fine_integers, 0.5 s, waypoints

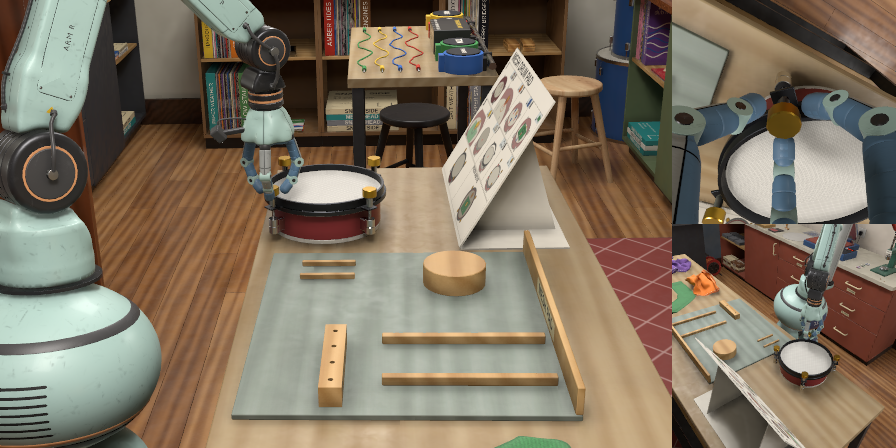R 249 -309 956, 1 -1 -100, 100 -4 1, 31, tips 0 -23 147, 20 12 146, -21 12 147. Base. Camera -1341 -509 1538, 92 5 -38, 4 -100 -3
24873,-30884,95562,22562,21678,66,3122,0,-2346,14653,2038,1181,14650,-2063,1188,14671,0,0,0

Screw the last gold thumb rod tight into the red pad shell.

24885,-30894,95564,7751,30320,-109,3154,0,-2372,14663,2075,1193,14662,-2103,1199,14683,8,13,-1
